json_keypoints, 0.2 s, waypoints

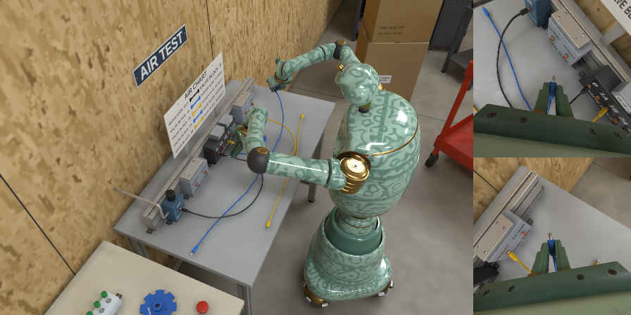R 530 -382 166, 34 -37 -87, -72 -69 1, 13. L 563 115 165, 42 33 -85, 61 -80 -1, 13. Base. Camera 75 1181 1358, 28 -63 -72, -93 -35 -6
{"right": {"points": [488.7, -337.8, 269.9, 541.7, -370.4, 166.0, 517.5, -393.5, 166.2]}, "left": {"points": [512.4, 75.3, 266.5, 572.7, 101.3, 164.6, 552.4, 127.9, 164.9]}, "base": [0.0, 0.0, 0.000]}

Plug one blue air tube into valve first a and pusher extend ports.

{"right": {"points": [498.7, -338.4, 252.4, 552.5, -366.9, 148.5, 540.4, -382.8, 148.5]}, "left": {"points": [521.5, 42.4, 248.8, 582.5, 63.9, 147.2, 573.0, 81.6, 147.2]}, "base": [0.1, 0.0, 0.000]}
